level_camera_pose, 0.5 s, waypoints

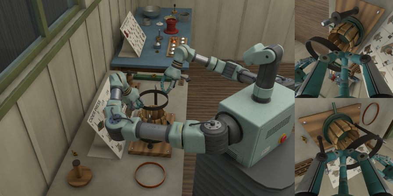R 79 931 1310, -39 86 -32, -66 -50 -56, 0, tips 0 -10 146, 7 1 145, -7 1 146. L -66 931 1187, 38 87 32, -67 49 -55, 0, tips 0 10 146, 7 -1 145, -7 -1 145. Base. Camera 1926, -1 60 80, 100 2 0
R520733578461586468434450444000t500500500i500500500m500500500 L484733547538587532433549445000t500500500i500500500m500500500 B500500500

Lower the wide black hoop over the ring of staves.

R520752578462587467433450445000t500504499i496504500m504502499 L485751548539586532434550445000t500496499i497496499m504497499
